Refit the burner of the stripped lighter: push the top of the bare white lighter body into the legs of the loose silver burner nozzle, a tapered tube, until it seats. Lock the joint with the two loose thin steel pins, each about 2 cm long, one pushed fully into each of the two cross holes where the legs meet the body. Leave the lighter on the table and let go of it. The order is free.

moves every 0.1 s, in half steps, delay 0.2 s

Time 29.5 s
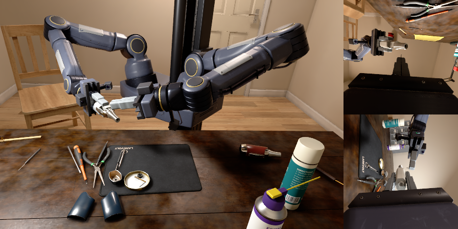C528 R460578404564500423500400500026e386540508 L466567395404520517484504401001e589529418

L490502521500500525500
L487506518500500517500
L481510512500500508500
L481514510
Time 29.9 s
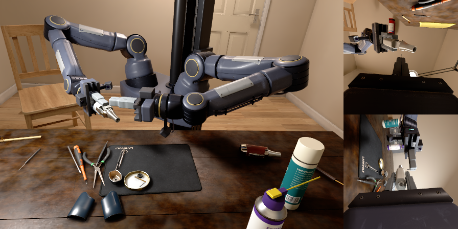C528 R460578404564500423500400500026e386540508 L464567398402503517483501402001e593544415

L487510507
L496502504
hold
hold
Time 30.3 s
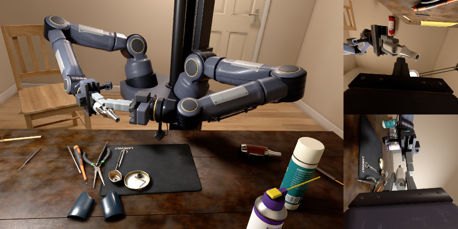C528 R460578404564500423500400500026e386540508 L461570400402501517483500402001e592551413

hold
L500500503
L500502503
hold
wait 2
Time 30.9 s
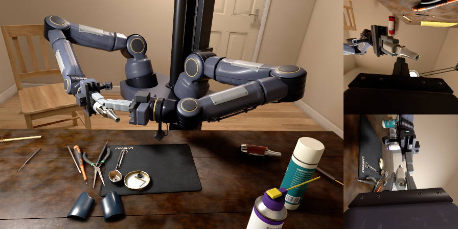C528 R460578404564500423500400500026e386540508 L461570400402501517483500402001e592551413

hold
L501500504
L501502504
L500504503
L500506503
L501508501
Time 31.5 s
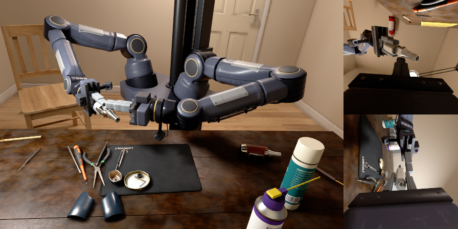C528 R460578404564500423500400499026e386540508 L461571400402501517483500402001e592552413

R500494503497500500500
hold
hold
hold
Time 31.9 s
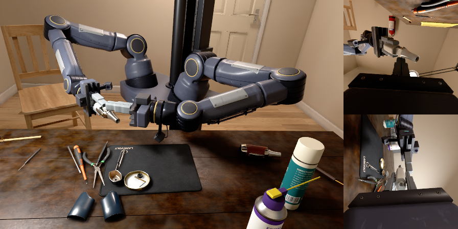C528 R460578404564501423501400499026e386540508 L462571400402500518482501402001e592553413

L499504501
hold
L501506501
L501506501
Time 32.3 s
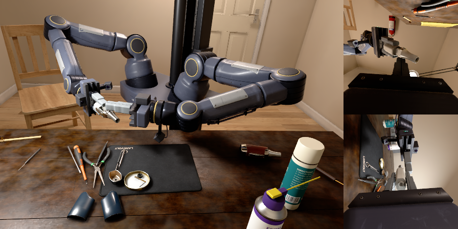C528 R460578404564501423501400499026e386540508 L461572400402500518482501402001e592553413

hold
L499504501499500499500
hold
hold
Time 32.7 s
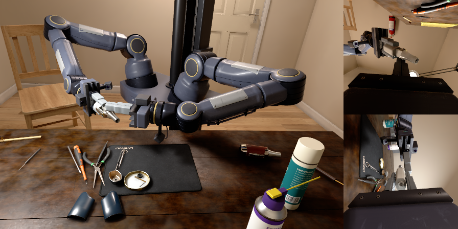C528 R460578404564501423500400499026e386540508 L461572400402500518482501402001e592554412

L501500501
L501498501
hold
hold
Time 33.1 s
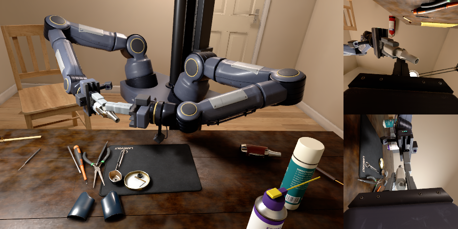C528 R460578404564500423500400500026e386540508 L461572400402500518482500402001e592554412

hold
L501490501
L503482500
R500500503 L514474497497500497500
L524472493496500493500
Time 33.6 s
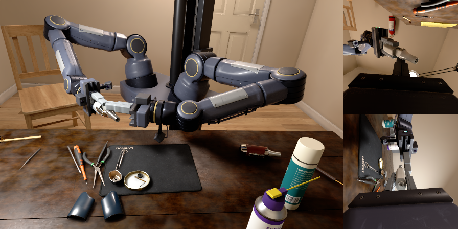C528 R460577404564500423500400500026e386540508 L462570400402501518482500402001e592552413

L523484486493500484500
L514496480489502474500
L512504475486502469500
L512506475486502466500
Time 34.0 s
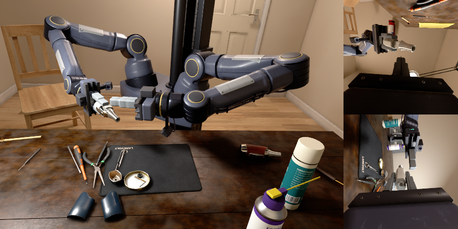C528 R460578404564500423500400500026e386541508 L466567396402512518482498402001e592538416

L513506476488502467500
L513504476485502467500
L513504476485502467500
L513504476488502467500
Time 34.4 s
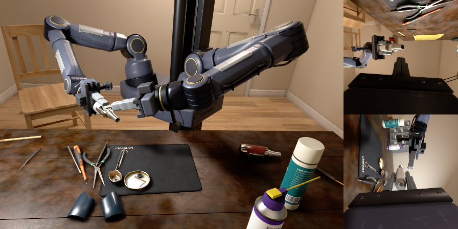C528 R460578404564500423500400500026e386541508 L469569391409537517479492403001e584519420

L513504473488504467500
L515504475488504467500
L515504475488504467500
L516504476488504467500
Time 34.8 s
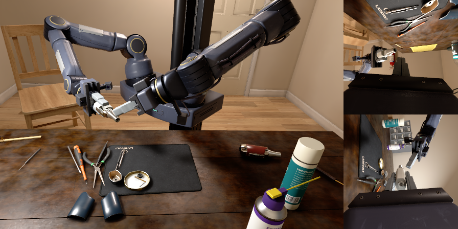C528 R460578404564500423500400500026e386541508 L472570385420559515474489404001e574507423

L517508475486506466500
L517516475486506466500
L516528473489506466500
L517540472489506466500
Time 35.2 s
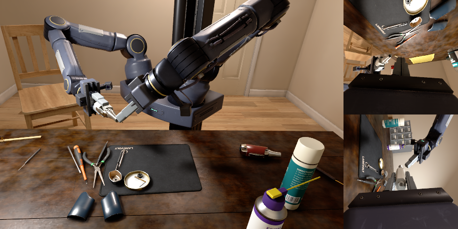C528 R460578404564500423500400500026e386541508 L475571380435575512469488406001e568502424

L519544473489506466500
L519546476491506467500
L517544475491506467500
L517544475491508467500
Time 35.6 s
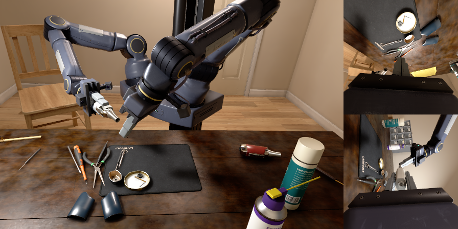C528 R460578404564500423500400500026e386541508 L478580374456589508462489408001e560502420

L517542475489508466500
L520542475491508464500
L520542475492506466500
L517544475494506467500
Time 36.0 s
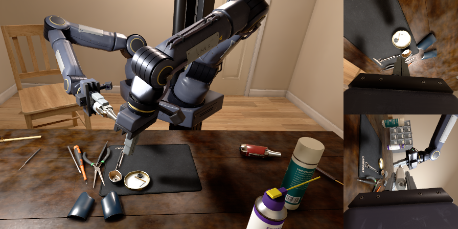C528 R460578404564500423500400500026e386541508 L482591367482598503454494412001e549505414

L513544482495506477500
L507546490496504484500
L506540497
L501532501
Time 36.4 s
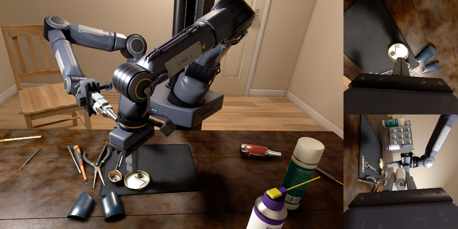C528 R460578404564500423500400500026e386541508 L485600363500600500450500414001e541510409

L500522503
L500518503
L501514501
L501510501
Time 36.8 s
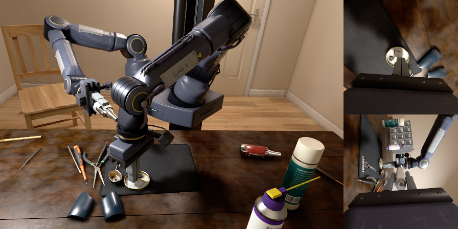C528 R460578404564500423500400500026e386541508 L485606363500600500450500414001e540512408

L501508501
L500506503
L500504503
hold
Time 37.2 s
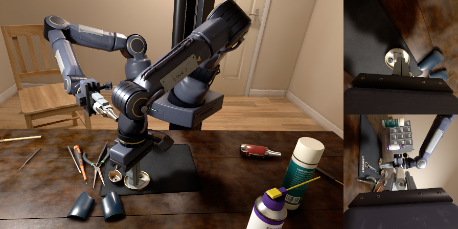C528 R460578404564500423500400500026e386541508 L485609363500600500450500414001e540513407

hold
L500500503500500500508
hold
hold
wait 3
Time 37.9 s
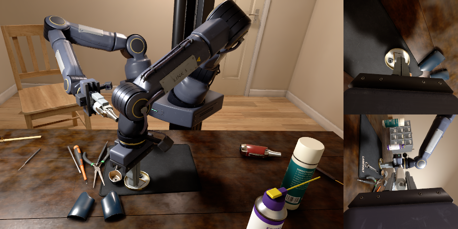C528 R460578404564500423500400500026e386541508 L485609363501600500450500414007e539513407

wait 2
L499498501
L497496503
L494496506
L493496507
hold
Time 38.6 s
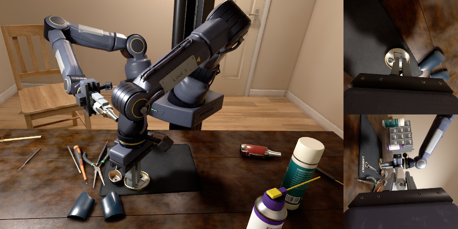C528 R460578404564500423500400500026e386541508 L485609363500600500450500414007e539513407

L497500503
L500502503
L501502501
L501502501
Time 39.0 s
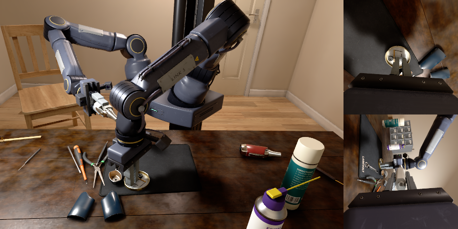C528 R460578404564500423500400500026e386541508 L484609364500600500450500414007e539513407

hold
hold
L501502501500500500497
hold
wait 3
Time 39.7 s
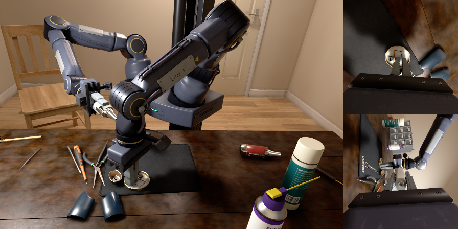C528 R460578404564500423500400500026e386541508 L484609364500600500450500414001e539513407

hold
L501490501
L501474501
L497454506500500506500
L496442510501498510500
L491442517504496518500
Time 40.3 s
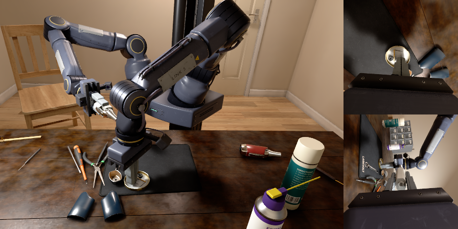C528 R460578404564500423500400500026e386541508 L484606364500600500450500414001e540511408

L484446524505494528500
L483448528506492533500
L484448529508492534500
L484448529508492534500
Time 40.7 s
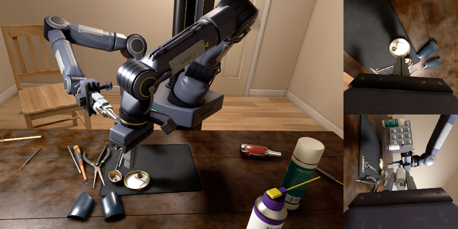C528 R460578404564500423500400500026e386541508 L482594368484599503453495412001e548506413

L484448529509492533500
L483448528509494533500
L484448529511494534500
L484448529509494533500e544498519
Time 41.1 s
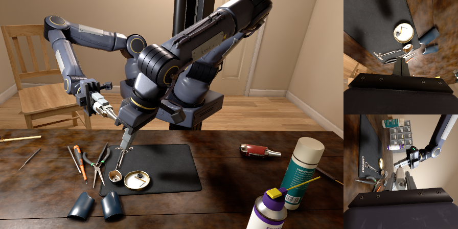C528 R460578404564500423500400500026e386541508 L478584373461592507460490409001e557502419

L484450529509494533500e539500518
L484458529511494534500
L484468529511494534500
L484482529512496533500
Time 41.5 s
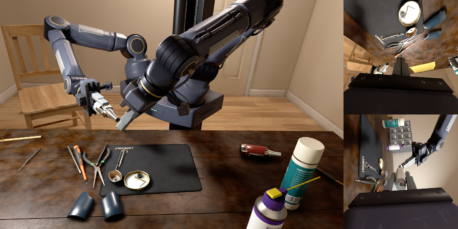C528 R460578404564500423500400500026e386541508 L475573379440579510467487406001e565501424

L485490528512496533500
L485494528512496533500
L488494528512496533500
L487492529512496533500
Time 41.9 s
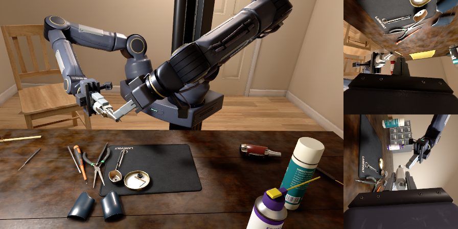C528 R460578404564500423500400500026e386541508 L471570385423562514474489404001e573506424

L488492528512496533500
L487492529512498533500
L488492528512498533500
L488492528514498531500
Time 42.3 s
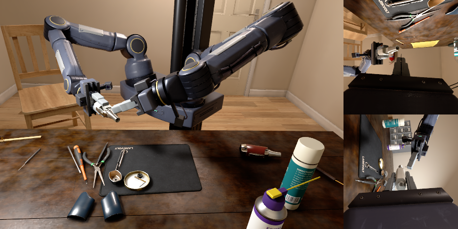C528 R460578404564500423500400500026e386541508 L469569390410541516479491403001e583517420

L490492530514498531500
L491492528514498531500
L491492525512500530500
L487498521509500524500
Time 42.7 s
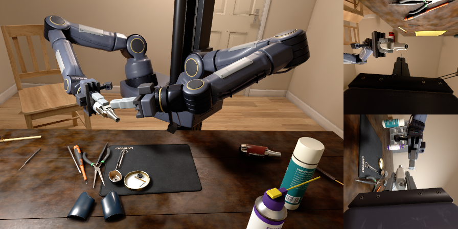C528 R460578404564500423500400500026e386541508 L466567396403517518482496402001e591535417

L483504519505500517500
L481510515503500509500
L483512508
L489510505
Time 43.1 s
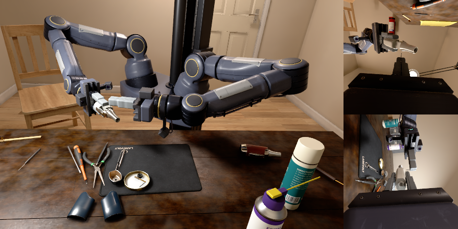C528 R460578404564500423500400500026e386541508 L463568399402501518482500402001e593550414

hold
hold
hold
hold
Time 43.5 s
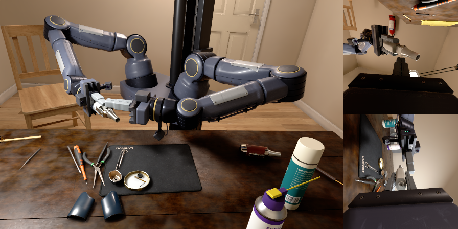C528 R460578404564500423500400500026e386541508 L461570400402501518482500402001e592551413

L500496500
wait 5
L500500503
hold
L500502503
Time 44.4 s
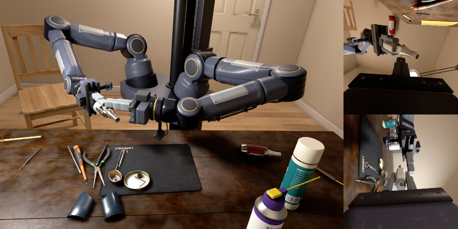C528 R460578404564500423500400500026e386541508 L461569400402501518482500402001e592551413

L500502503
L500502503
hold
hold
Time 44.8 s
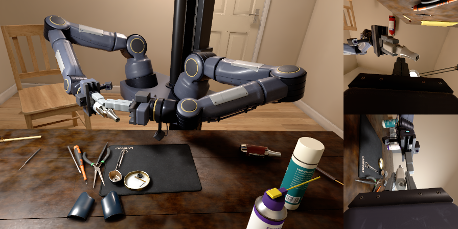C528 R460578404564500423500400500026e386541508 L461570400402501518482500402001e592552413

hold
L500500503
L500502503
L500504503
L500504503
hold
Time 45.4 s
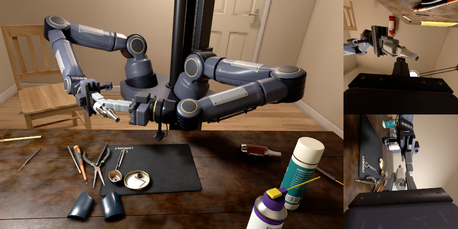C528 R460578404564500423500400500026e386541508 L461571400402501518482500402001e592552412

hold
hold
L500500503500500500507
hold
hold
